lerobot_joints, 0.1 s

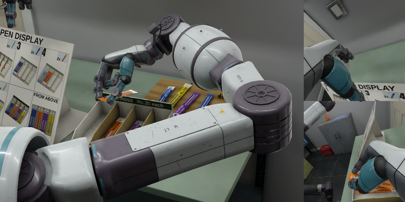R joints -32 108 72 104 152 -79 -18, 564 -277 166, -67 33 -66, 47 88 -4, 6, tips 21 40 153, 23 77 155, 9 56 79. L joints 142 28 -73 96 72 -98 64, 783 6 322, 0 0 -100, -100 0 0, 119, tips 22 14 152, 30 -130 154, 6 -130 154. Torso joints 271. Base. Camera -589 -543 852, 85 10 -52, 9 -99 -5
{"right_j1.pos": -32.1, "right_j2.pos": 108.0, "right_j3.pos": 71.9, "right_j4.pos": 103.9, "right_j5.pos": 152.4, "right_j6.pos": -79.2, "right_j7.pos": -18.5, "right_grip.pos": 5, "right_thumb_x.pos": 21.4, "right_thumb_y.pos": 39.9, "right_thumb_z.pos": 153.4, "right_index_x.pos": 23.4, "right_index_y.pos": 77.2, "right_index_z.pos": 154.9, "right_middle_x.pos": 9.1, "right_middle_y.pos": 55.7, "right_middle_z.pos": 78.9, "left_j1.pos": 142.5, "left_j2.pos": 28.1, "left_j3.pos": -73.1, "left_j4.pos": 96.0, "left_j5.pos": 72.0, "left_j6.pos": -98.2, "left_j7.pos": 63.9, "left_grip.pos": 100, "left_thumb_x.pos": 21.5, "left_thumb_y.pos": 13.6, "left_thumb_z.pos": 151.9, "left_index_x.pos": 29.9, "left_index_y.pos": -129.6, "left_index_z.pos": 153.6, "left_middle_x.pos": 5.8, "left_middle_y.pos": -130.2, "left_middle_z.pos": 154.5, "t1.pos": 270.9, "forward.pos": 0.0, "left.pos": 0.0, "turn_left.pos": 0.0}

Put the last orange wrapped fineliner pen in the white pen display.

{"right_j1.pos": -33.2, "right_j2.pos": 110.4, "right_j3.pos": 72.1, "right_j4.pos": 103.4, "right_j5.pos": 154.4, "right_j6.pos": -83.9, "right_j7.pos": -22.2, "right_grip.pos": 0, "right_thumb_x.pos": 23.8, "right_thumb_y.pos": 55.5, "right_thumb_z.pos": 148.7, "right_index_x.pos": 25.6, "right_index_y.pos": 63.6, "right_index_z.pos": 150.6, "right_middle_x.pos": 9.1, "right_middle_y.pos": 55.8, "right_middle_z.pos": 79.0, "left_j1.pos": 142.5, "left_j2.pos": 28.1, "left_j3.pos": -73.1, "left_j4.pos": 96.1, "left_j5.pos": 72.1, "left_j6.pos": -98.2, "left_j7.pos": 64.0, "left_grip.pos": 100, "left_thumb_x.pos": 21.5, "left_thumb_y.pos": 13.6, "left_thumb_z.pos": 151.9, "left_index_x.pos": 29.9, "left_index_y.pos": -129.6, "left_index_z.pos": 153.6, "left_middle_x.pos": 5.8, "left_middle_y.pos": -130.2, "left_middle_z.pos": 154.5, "t1.pos": 270.9, "forward.pos": -0.1, "left.pos": -0.1, "turn_left.pos": 0.0}
